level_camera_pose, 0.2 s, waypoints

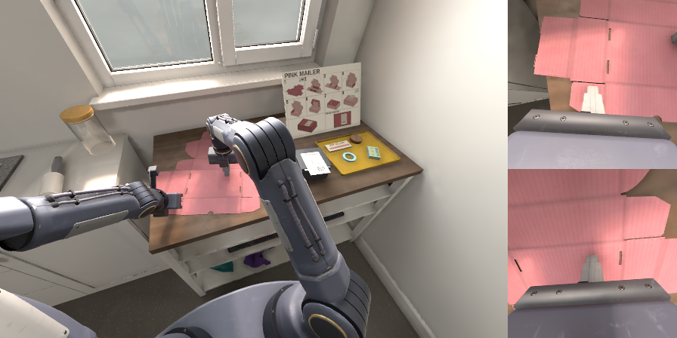R -108 580 520, 0 100 0, 100 0 4, 0. L -281 577 377, -2 85 53, 100 0 4, 0. Base. Head -18 47. Camera 1356, 0 73 68, 100 0 0
R473645380500600500600500504000 L430644344498585553600500504000 B500500500 E500500

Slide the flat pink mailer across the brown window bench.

R473647378499600500600501506000 L430646342498585553600499506000 E501500
